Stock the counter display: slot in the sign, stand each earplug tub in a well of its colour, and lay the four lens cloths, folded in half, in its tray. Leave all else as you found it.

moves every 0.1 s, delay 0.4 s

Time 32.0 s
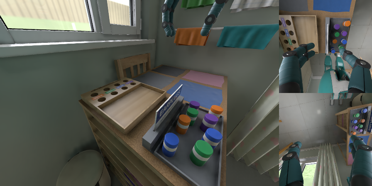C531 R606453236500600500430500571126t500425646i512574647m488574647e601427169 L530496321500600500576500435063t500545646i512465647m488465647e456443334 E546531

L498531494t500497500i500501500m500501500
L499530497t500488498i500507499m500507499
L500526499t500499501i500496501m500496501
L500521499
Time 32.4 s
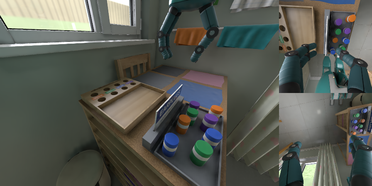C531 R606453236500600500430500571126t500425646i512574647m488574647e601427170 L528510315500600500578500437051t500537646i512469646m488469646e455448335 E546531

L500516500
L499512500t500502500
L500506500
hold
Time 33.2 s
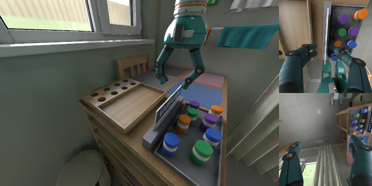C531 R606453236500600500430500571126t500425646i512574647m488574647e601427169 L527527313500600500578500438045t500532646i512470647m488470647e456457336 E546531

L501518501t500495500i500505500m500505500
L501521501t500499500i500501500m500501500
L501522501500501500500t500492497i500505498m500506498
L502520500t500498500i500503500m500503500
L501517500t500494498i500506499m500505499
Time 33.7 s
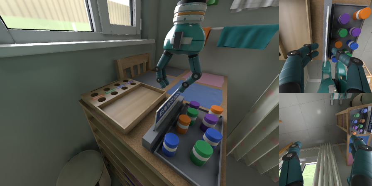C531 R606453236500600500430500571126t500425646i512574647m488574647e601427169 L528531314500600500578500438033t500525646i512474647m488474647e456460336 E546531

L501512501t500488496i500510497m500510497
L500508501t500502501i500499500m500500501
L500504500
Li500495502m500495502
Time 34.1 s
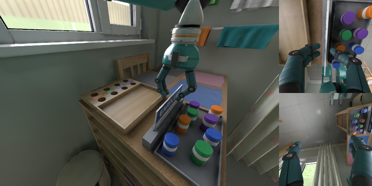C531 R606453236500600500430500571126t500425646i512574647m488574647e601427169 L528540314500600500578500437023t500520644i512479646m488479646e458465336 E546531

hold
L500500500
Lt500496500i500504500m500505500
Lt500495500i500505500
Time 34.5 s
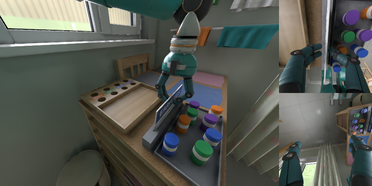C531 R606453236500600500430500571126t500425646i512574647m488574647e601427169 L528544314500600500578500437019t500518645i512482646m488482646e458467336 E546531

Lt500495500i500505500m500506500
Lt500495500i500505500m500506500
Lt500495500i500505500m500506500
Lt500495500i500505500m500506500
Lt500495500i500505500m500506500
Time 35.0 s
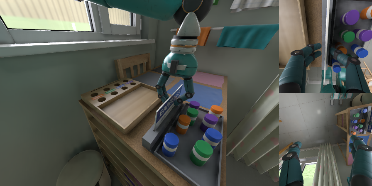C531 R606453236500600500430500571126t500425646i512574647m488574647e601427169 L528544314500600500578500437018t500518645i512482646m488483647e458467336 E546531

Lt500495500i500505500m500506500
Lt500497500i500505500m500502499
Lt500501500i500505500m500501499
Lt500493497i500504498m500507497
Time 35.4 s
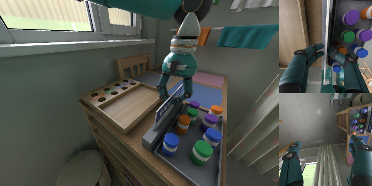C531 R606453236500600500430500571126t500425646i512574647m488574647e601427169 L528544314500600500578500437008t500513645i512487647m488489647e458467336 E546531

Lt500486493i500508495m500512495
Lt500481491i500511494m500515494
Lm500514494
hold
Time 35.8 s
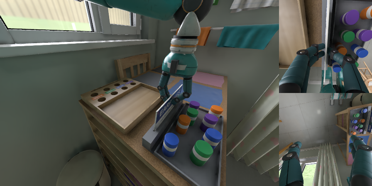C531 R606453236500600500430500571126t500425646i512574647m488574647e601427169 L528544314500600500578500437001t500510646i512492647m488492647e458467336 E546531

hold
L500495500
L500489500
L500482500
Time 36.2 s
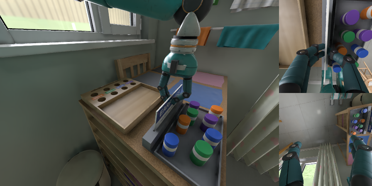C531 R606453236500600500430500571126t500425646i512574647m488574647e601427169 L528544314500600500578500437000t500509645i512493646m488493647e458467336 E546531

L500478499
L500474500
L499472501
L493477506
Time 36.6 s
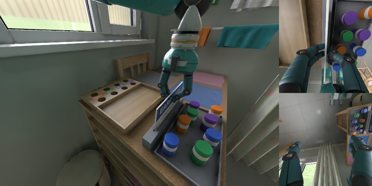C531 R606453236500600500430500571126t500425646i512574647m488574647e601427169 L528541314500600500578500437000t500509645i512493646m488493647e458466336 E546531

L486485512
L480493517e477491501
L477498519
L476500519
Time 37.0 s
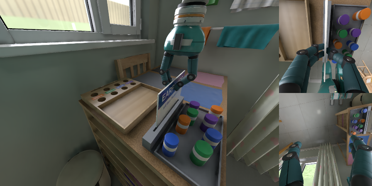C531 R606453236500600500430500571126t500425646i512574647m488574647e601427169 L528529314500600500577500437000t500509645i512493646m488493647e456460336 E546531

L476501519
L477501519
L477501519
L476500519
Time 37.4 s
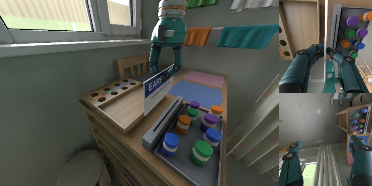C531 R606453236500600500430500571126t500425646i512574647m488574647e601427169 L519527322500600500578500437000t500508645i512493646m488493647e447456337 E546531

L476500519
L476501519
L476500520
L476500520
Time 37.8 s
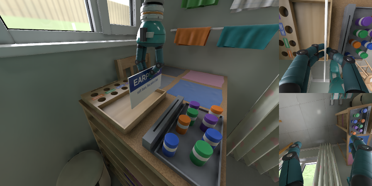C531 R606453236500600500430500571126t500425646i512574647m488574647e601427169 L510527329500600500578500437000t500508645i512493646m488493647e435455336 E546531

L477500519
L477501519
L476501519
L476500519
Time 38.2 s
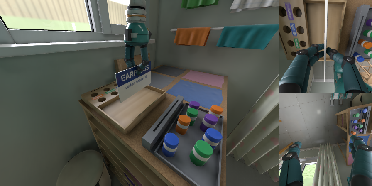C531 R606453236500600500430500571126t500425646i512574647m488574647e601427169 L499527338500600500578500437000t500508645i512493646m488493647e425454334 E546531

L477500519
L477500520
L477500519
L477500519
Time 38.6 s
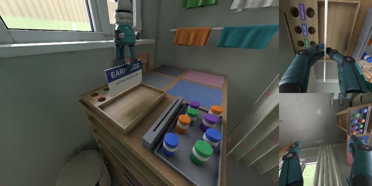C531 R606453236500600500430500571126t500425646i512574647m488574647e601427169 L487528347500600500577500437000t500508645i512493646m488493647e416452330 E546531

L478500517
L482500514
L485500513
L489501510
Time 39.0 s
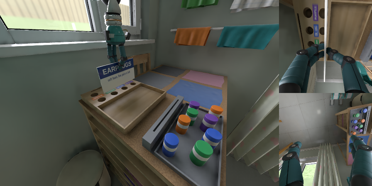C531 R606453236500600500430500571126t500425646i512574647m488574647e601427169 L477528356500600500577500437000t500508645i512493646m488493647e410451327 E546531

L493500506
L496500503
hold
hold
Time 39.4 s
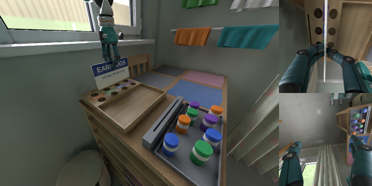C531 R606453236500600500430500571126t500425646i512574647m488574647e601427169 L469528362500600500578500437000t500508645i512493646m488493647e406450325 E546531

hold
L498500502
L494501505501500501500
L491503508
L489504510501501501500
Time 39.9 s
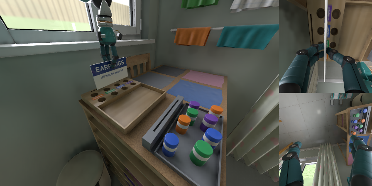C531 R606453236500600500430500571126t500425646i512574647m488574647e601427169 L467528364500600500578500437000t500508645i512493646m488493647e406450325 E546531

L486505512501501502500
L484505513502501503500
L485506513
L486506512502500502500e500499500
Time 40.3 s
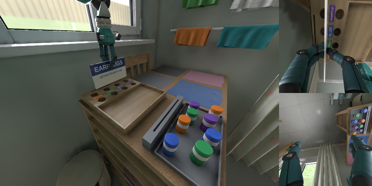C531 R606453236500600500430500571126t500425646i512574647m488574647e601427169 L465529366499600501577501437000t500508645i512493646m488493647e405450325 E546531

L489508509e502499501
L493508507
L496508505
L497507502
